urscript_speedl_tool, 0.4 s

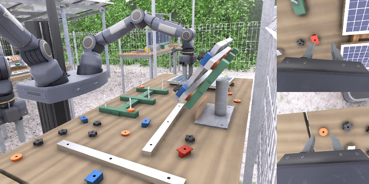R -397 302 548, 0 100 0, 49 0 87, 48. L 265 260 1136, 0 100 0, 71 0 71, 48. Base. Camera 362, -2 29 96, 100 5 0

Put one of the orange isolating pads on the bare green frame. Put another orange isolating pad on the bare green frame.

speedl(in_tool([0.001, 0.000, 0.020, 0.00, 0.00, 0.00]), a=5) # right
rq_move(143) # right
speedl(in_tool([0.000, 0.000, 0.000, 0.00, 0.00, 0.00]), a=5) # left
rq_move(144) # left
set_base([0.000, 0.000, 0.000])
